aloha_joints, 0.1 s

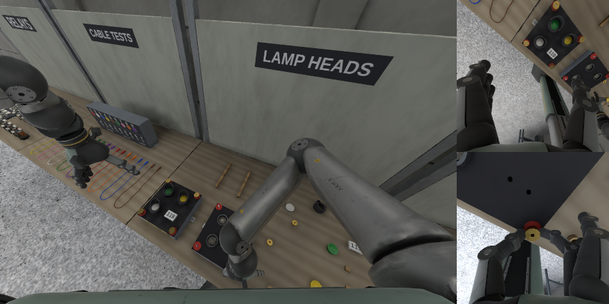R joints 77 1 -127 127 -67 -31 -67, 204 -39 84, 0 0 -100, 18 -98 0, 20, tips 0 -20 144, 23 78 145, 0 17 146, -23 83 144. L joints 149 63 -142 121 -81 22 -122, 425 381 390, -1 0 -100, 17 -98 0, 126, tips 0 76 145, 23 -74 147, 0 -74 147, -23 -74 147. Torso joints 924. Base. Camera 134 1 801, 69 -1 -73, -1 -100 0
[2.600, 1.098, -2.479, 2.106, -1.414, 0.381, -2.130, 1.00, 0.000, 0.076, 0.145, 0.023, -0.074, 0.147, 0.000, -0.074, 0.147, -0.023, -0.074, 0.147, 1.350, 0.011, -2.208, 2.212, -1.167, -0.549, -1.165, 0.16, 0.000, -0.020, 0.144, 0.023, 0.078, 0.145, 0.000, 0.017, 0.146, -0.023, 0.083, 0.144, 0.924, 0.000, 0.000, 0.000]

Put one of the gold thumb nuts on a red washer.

[2.599, 1.098, -2.480, 2.105, -1.413, 0.380, -2.130, 1.00, 0.000, 0.076, 0.145, 0.023, -0.074, 0.147, 0.000, -0.074, 0.147, -0.023, -0.074, 0.147, 1.312, 0.035, -2.176, 2.206, -1.209, -0.562, -0.699, 0.04, 0.000, -0.008, 0.140, 0.023, 0.078, 0.145, 0.000, -0.002, 0.138, -0.023, 0.088, 0.140, 0.925, 0.000, 0.000, 0.000]
